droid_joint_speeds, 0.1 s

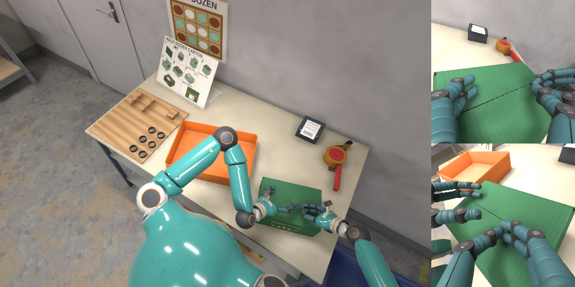R joints 75 100 -59 119 137 -39 47, 463 -203 127, 21 74 -64, 88 -43 -20, 0, tips 0 -7 144, 12 3 146, -12 2 145. L joints 131 21 -102 127 -149 96 57, 444 -107 141, 87 -26 -41, -15 -95 28, 93, tips 0 57 145, 12 -55 146, -12 -52 147. Torso joints 404. Base. Camera -35 -134 1117, 44 36 -83, 62 -78 -1

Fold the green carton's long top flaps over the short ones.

[0.10, 0.38, 0.24, 0.12, 0.34, -0.27, 0.02, 1.00, 0.000, 0.000, 0.000, 0.000, 0.000, 0.000, 0.000, 0.000, 0.000, 0.23, 0.35, 0.29, 0.05, 0.30, -0.20, -0.31, 0.19, 0.000, 0.000, 0.000, 0.000, 0.000, 0.000, 0.000, -0.012, -0.009, 0.001, 0.000, 0.000, 0.00]
